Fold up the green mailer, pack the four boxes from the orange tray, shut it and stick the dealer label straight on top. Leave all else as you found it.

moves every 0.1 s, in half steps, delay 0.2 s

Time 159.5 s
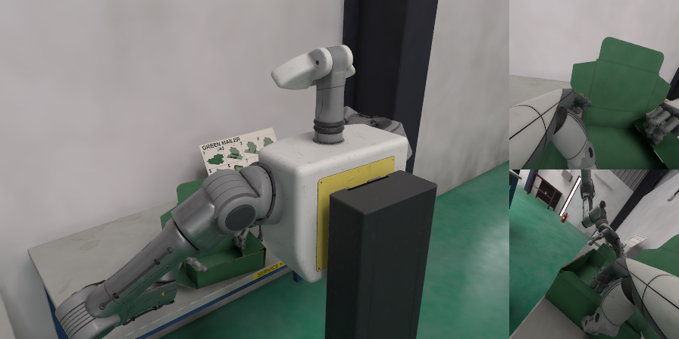C523 R491715590478597486420474446051t513518634i525586635m506585635r489581632e580611609 L445704558554564555561515422104t508519627i525376629m507377629r489377625e410655429

L495504508503504502500t499506498i500495496m500495496r500495496
L500506504502504501500t499508496i500493494m500493494r500494494
L503508502t499506497m500494495
L506512502
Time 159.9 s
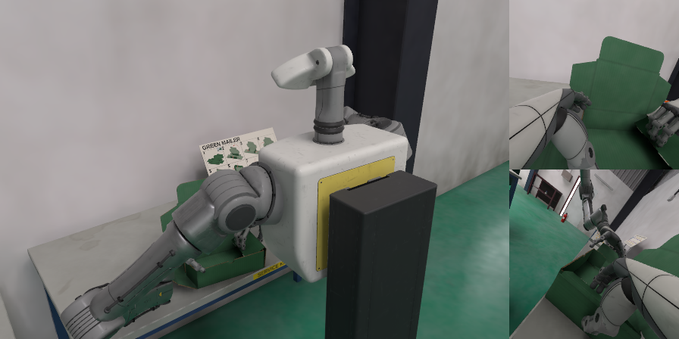C523 R491715590478597486420474446051t513518634i525586635m506585635r489581632e580611609 L443705560555563554558517421104t507524626i525374627m506374627r489373623e412658430

L509514501
L506510502r500499500
L504504500
hold
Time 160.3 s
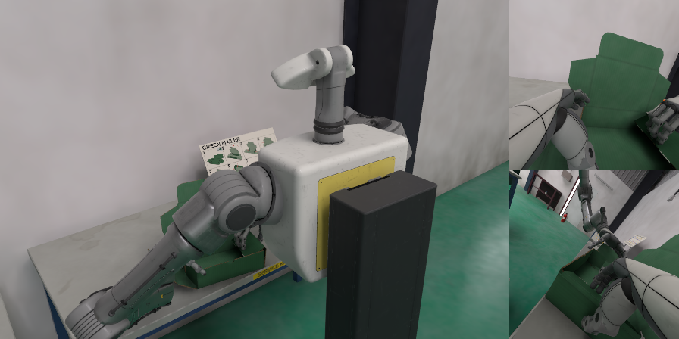C523 R491715590478597486420474446051t513518634i525586635m506585635r489581632e580611609 L444707561556563554558517420104t507526625i525368622m506368622r489368618e414660431

hold
L501498498t500501499
L502502501t500498502i500501501r500503502
L504508505497502498500t500496502i500502501m500501500
L506510506495504497500t500500501i500501501m500501501r500501501
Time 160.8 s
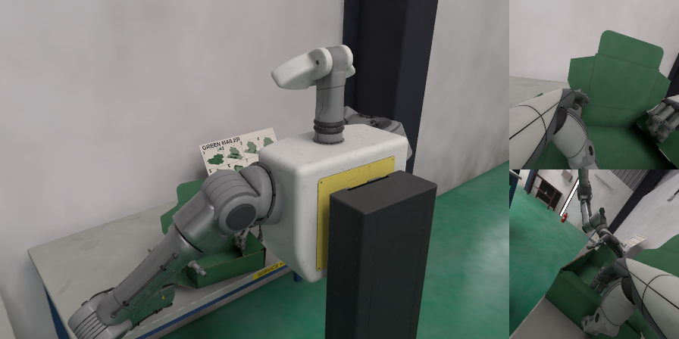C523 R491715590478597486420474446051t513518634i525586635m506585635r489581632e580611609 L444708561556563554558517420104t506530623i525368622m506368622r489367618e415661431

L505508508494504498500t500501499i500504503m500505504r500503503
L501506506494504498500i500504503r500505504
L501502503497502498500i500505504m500505504
L501500498497502498500i500504504m500505504r500506504
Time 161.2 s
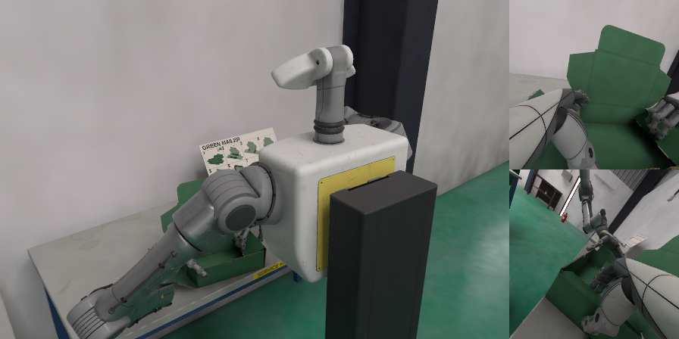C523 R491715590478597486420474446052t513518634i525585635m506585635r489581632e580611609 L445710562558564551556514419104t507527626i525370623m506369624r489369620e413659434

L500498496i500504503m500505503
L499498497498502499500t500498501i500501500m499501500r500505503
L501500498498500499500t500493504i500503501m499502500r500502501
Lt500490505i500504501m499502500
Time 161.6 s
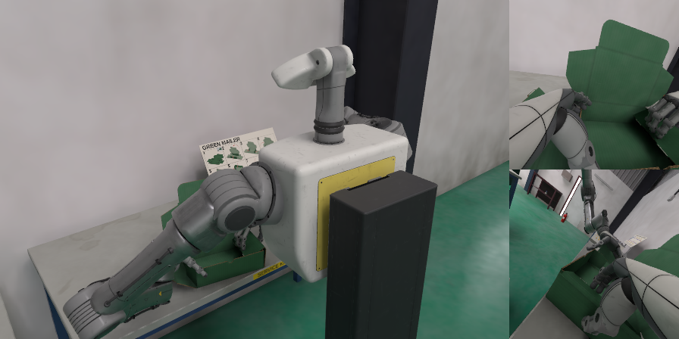C523 R491715590478597486420474446052t513518634i525585635m506585635r489581632e580611609 L445710562559564548555511417104t506531623i525375628m507375629r488376625e411657436

Lt499491504
Lt499494502r500504502
Lt499499500i500499500m499500500
Lt499499500i500499500m499500500
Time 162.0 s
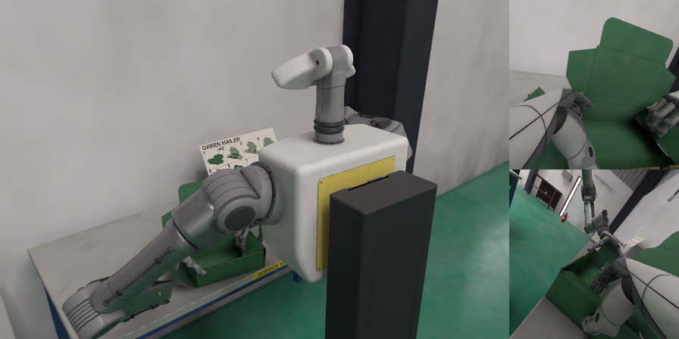C523 R491715590478597486420474446052t513518634i525585635m506585635r489581632e580611609 L445710562560564548555511417104t507523628i525380629m507377628r488377626e411657436

Rt500501500 Lt499499500m499501500
R501500498500502500500t500502499i500498500m500499500 Lt499498501i500501501m499501501r501503502
R502502501500512500500t500507499i500495500m500498500 Lt499499501
R500504504501520498500t500508499 Lt499499501
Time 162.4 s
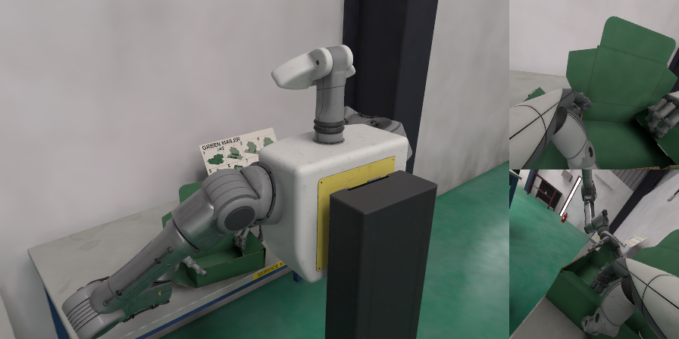C523 R491715590478597486420474447052t513518634i525585635m506585635r489581632e580611609 L445710562560564548555511417104t507521628i525379629m507378629r488379627e411657436

R500506504504520493500t500507500r500499500 Lt499498500
R497508501508516488500t499506500i500496500m500498500r500498500 Lt500489502i500508504m499508504r500504502
R497510498507510485500t499506499i500495499m500497500r500497500 Lt500489502r500508503
R498508496508504484500t499507499i500494499m500496500 Lt500491502i500508504m499507504r500510503
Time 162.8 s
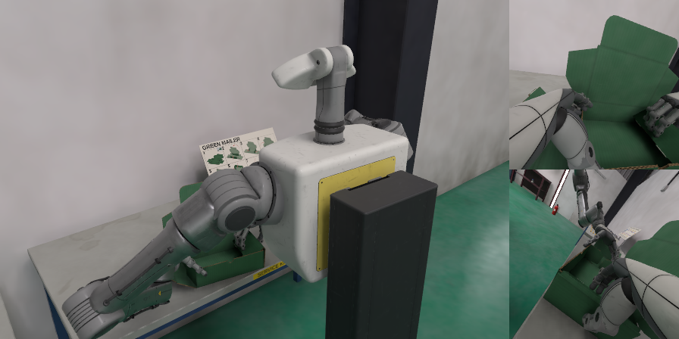C523 R491716591480597490413478456045t514522634i525583635m506584635r489580632e585614608 L445710562560564548555510417104t507521628i525380630m507379630r488379628e411657436

R499506497508500484500t499509498i500494499r500497500 L501500498t500493502
R501506498509500486500t499510499m500497500 Lt499497501i500501501
R503506499508500488500t499511498i499494499m500497499r500498500 Lt500497501i500501501m499504502r501506501
R504506500505500489500t499511498i499494499m500497499r500498500 Lt500499501i500500501
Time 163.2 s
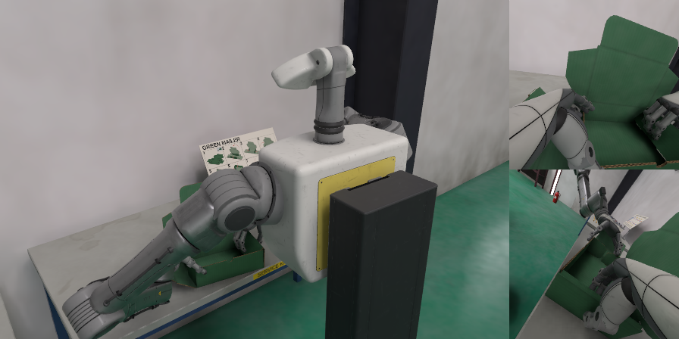C523 R491718591491599496410490458037t515526633i525578635m506580635r489577632e580611609 L445710562559564548555511417104t509513630i524389634m508384634r488386630e411657436

Rt498511497i499493499m500496499r500497500
Rt498511498i499492499m500496500 Lt500501500i500499500m498503501
Rt498511498
Rt498513497i500493499m500497500r500498500
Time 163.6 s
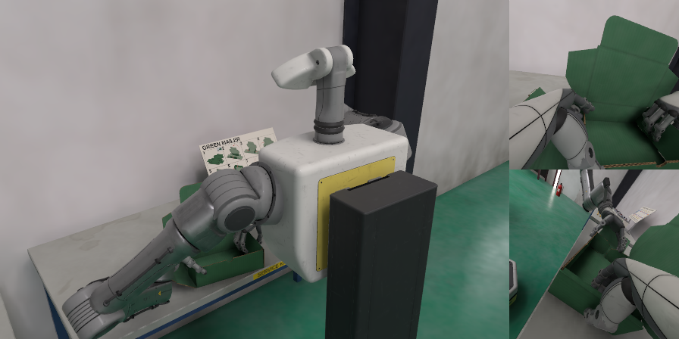C523 R491719591497600498409497458028t515531633i525574634m506576634r489574632e576607609 L445710562560564548555511417104t508514631i524389635m509385635r488390631e411657436

Rt498514496i500492498m500496499r500497500
Rt497514496i500491498m500496499 Lr501502500
Rt496510498i499493499r500497500
Rt495504500i499497500m500499501
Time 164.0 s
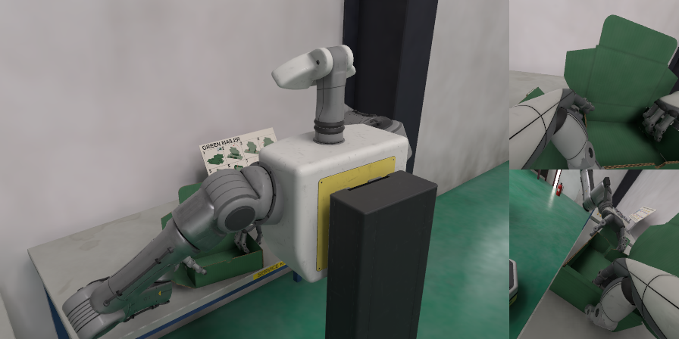C523 R491719591497600498409497458018t516537632i525570634m506572634r489571632e576607609 L445710562559564548555511417104t508515630i524388635m509385635r488390631e411657436

Rt495501500i499500500m500501501
R501500498t495500500i500499500
R503504502502500497500t496501500m500499500r500498499
R505504503t495508498i500494499m500497500r500497499
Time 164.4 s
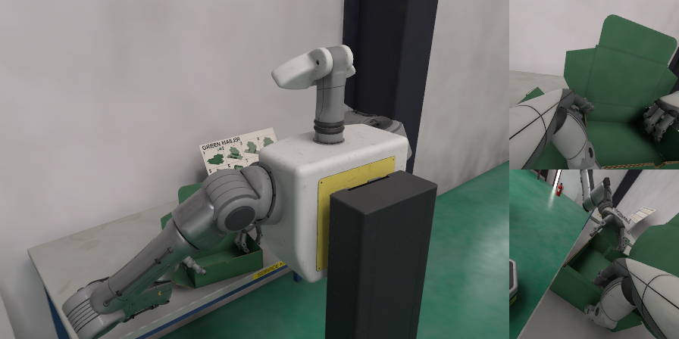C523 R491719591497600498409497458019t516535633i524570635m506571634r489570632e576607609 L445710562559564548555511417104t508515630i524388635m509385635r488391631e411657436

R508504503t496516495i499489497m500495499r500496499
R511504502499500502500t497524490i498485495m500493497r500496499
R512504503498500506500t497523490m500493497r500495499
R511504505496500510500t496522490i498484494m500492497r500495498
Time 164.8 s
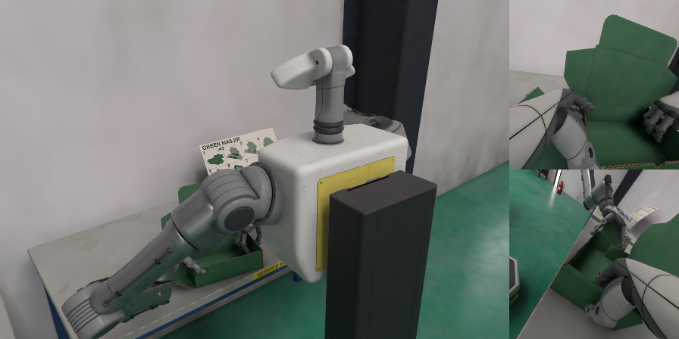C523 R492720591498600499409498458014t517539633i525568635m506569634r489568631e575607609 L445710562560564548555511417104t508515630i524388635m509385635r488391631e411657436

R510502504496502510500t495520492r500494498
R508502503496502507500t495519492
Rt494519492i498484494m499492497
Rt494519492
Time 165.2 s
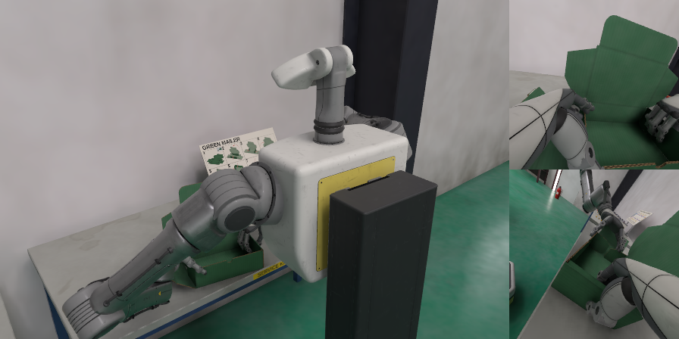C523 R493720592493600497410492458009t517542631i524567634m507567634r489567631e580610609 L445710562559564548555511417104t508515630i524388635m509385635r488391631e411657436

Rt493519492
Rt493519492
Rt492519492m500492497
Rt492519492
Rt491518493
Rt491518493
Rt490518493
Rt490519492
Rt490519492m500492497
Rt490519492
Rt490519492
Rt490519492
Rt490519492m499491496
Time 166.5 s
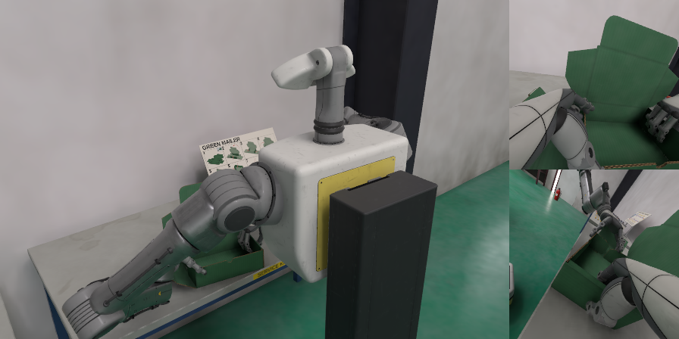C523 R493720592492600496410491458008t517542631i524566634m506567634r489567631e580611609 L445710562559564548555511417104t508515630i524388635m509385635r488391631e411657436

Rt490519492
Rt490519492i499485495
Rt490519492r500494498
Rt490519492
Rt490519492
Rt490519492m500491496
Rt490519492 Lt500501500i500499500m498501500r501500500
Rt490519492 L503498499t500503498i500494497m498497497r500494498
Rt490519492 L504494498t500501500r500491498
Rt490519492 L504488498t500504498i500490495m498493496r501492498
Rt490520492 L503472495499504502500t499506497i501488492m498492494r501489494
Rt490520492 L504452493502508504500t499506497i501488493m499491495r501490494e465452511
